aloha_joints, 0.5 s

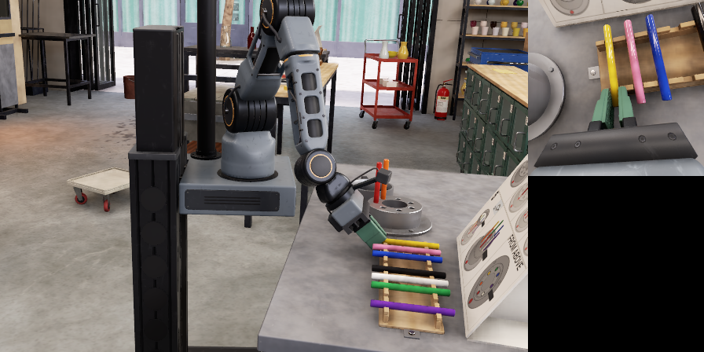R joints 68 33 124 98 36 33, 323 -365 882, 68 -14 -72, -21 -98 0, 11. Torso joints 507. Base. Camera 60 -1481 1330, 3 96 -28, 100 -2 3
[1.193, 0.578, 2.168, 1.706, 0.626, 0.583, 0.12, 0.507, 0.000, 0.000, 0.000]

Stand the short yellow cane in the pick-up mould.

[1.189, 0.520, 2.178, 1.641, 0.612, 0.662, 0.00, 0.507, 0.000, 0.000, 0.000]
